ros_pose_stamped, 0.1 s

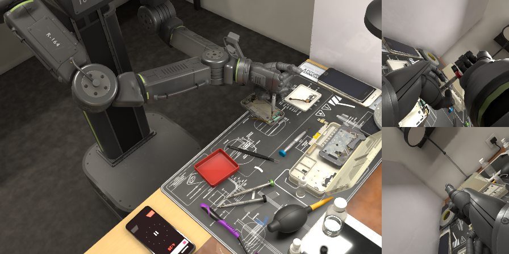R 569 197 162, 40 92 -1, 92 -40 -2, 0, tips 45 84 65, 19 39 47, 4 37 44, -10 35 39, -24 37 53. L 549 140 86, 79 -61 0, -61 -79 1, 12, tips 14 -22 91, 14 -57 91, 5 -36 62, -8 -34 54, -18 -33 50. Base. Camera 937 -415 763, -53 39 -75, 69 72 -11
right_pose: {position: {x: 0.5690, y: 0.1973, z: 0.1622}, orientation: {x: -0.599, y: -0.383, z: -0.585, w: 0.390}}
right_gripper: {position: 0.0000}
right_thumb: {thumb_x: 0.0454, thumb_y: 0.0843, thumb_z: 0.0654}
right_index: {index_x: 0.0195, index_y: 0.0391, index_z: 0.0474}
right_middle: {middle_x: 0.0038, middle_y: 0.0375, middle_z: 0.0442}
right_ring: {ring_x: -0.0100, ring_y: 0.0353, ring_z: 0.0389}
right_little: {little_x: -0.0239, little_y: 0.0374, little_z: 0.0530}
left_pose: {position: {x: 0.5485, y: 0.1401, z: 0.0857}, orientation: {x: 0.670, y: -0.228, z: 0.667, w: 0.231}}
left_gripper: {position: 0.0121}
left_thumb: {thumb_x: 0.0143, thumb_y: -0.0220, thumb_z: 0.0907}
left_index: {index_x: 0.0142, index_y: -0.0571, index_z: 0.0915}
left_middle: {middle_x: 0.0054, middle_y: -0.0363, middle_z: 0.0619}
left_ring: {ring_x: -0.0085, ring_y: -0.0337, ring_z: 0.0537}
left_little: {little_x: -0.0177, little_y: -0.0329, little_z: 0.0498}
base: {forward: 0.0000, left: 0.0000, turn_left: 0.000}

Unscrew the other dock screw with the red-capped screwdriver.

right_pose: {position: {x: 0.5690, y: 0.1973, z: 0.1621}, orientation: {x: -0.599, y: -0.383, z: -0.585, w: 0.390}}
right_thumb: {thumb_x: 0.0454, thumb_y: 0.0840, thumb_z: 0.0658}
right_index: {index_x: 0.0196, index_y: 0.0406, index_z: 0.0464}
right_middle: {middle_x: 0.0039, middle_y: 0.0392, middle_z: 0.0433}
right_ring: {ring_x: -0.0101, ring_y: 0.0365, ring_z: 0.0381}
right_little: {little_x: -0.0243, little_y: 0.0383, little_z: 0.0523}
left_pose: {position: {x: 0.5407, y: 0.1468, z: 0.0875}, orientation: {x: 0.664, y: -0.245, z: 0.664, w: 0.243}}
left_gripper: {position: 0.0125}
left_thumb: {thumb_x: 0.0142, thumb_y: -0.0222, thumb_z: 0.0906}
left_index: {index_x: 0.0142, index_y: -0.0578, index_z: 0.0916}
left_middle: {middle_x: 0.0054, middle_y: -0.0364, middle_z: 0.0621}
left_ring: {ring_x: -0.0085, ring_y: -0.0338, ring_z: 0.0545}
left_little: {little_x: -0.0173, little_y: -0.0329, little_z: 0.0500}
base: {forward: 0.0001, left: 0.0000, turn_left: 0.000}
